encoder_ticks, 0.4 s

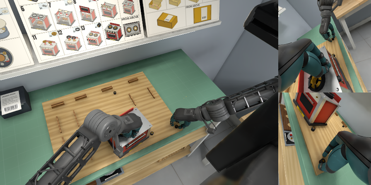R joints 49 78 -104 131 -2 -28 64, 319 -211 26, 7 5 -100, 78 62 8, 11, tips 15 28 125, 15 65 126, 7 44 74, -10 41 66. L joints 38 47 -64 126 65 -59 -17, 350 32 140, 1 -5 -100, -11 99 -5, 0, tips 15 -41 123, 24 -48 125, 6 -49 124, -10 -42 58. Torso joints 540. Base. Camera 113 222 798, 48 -39 -79, -55 -83 9
2601,2934,866,3537,2021,1729,2774,11,15,28,125,15,65,126,7,44,74,-10,41,66,2485,2578,1325,3484,2793,1378,1852,0,15,-41,123,24,-48,125,6,-49,124,-10,-42,58,540,0,0,2048

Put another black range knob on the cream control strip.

2593,2932,867,3529,2004,1735,2786,0,15,38,124,17,52,126,7,44,74,-10,41,66,2473,2577,1317,3474,2783,1392,1844,0,15,-47,122,23,-47,124,6,-47,123,-10,-42,58,538,0,0,2048
